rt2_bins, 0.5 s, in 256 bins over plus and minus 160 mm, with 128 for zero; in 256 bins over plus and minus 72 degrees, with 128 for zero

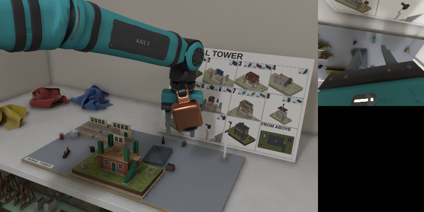R 718 -308 63, 0 0 -100, 21 -98 0, 58. Camera -62 -475 450, 89 27 -36, 29 -96 2

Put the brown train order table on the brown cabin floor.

0 134 124 117 128 128 109 121
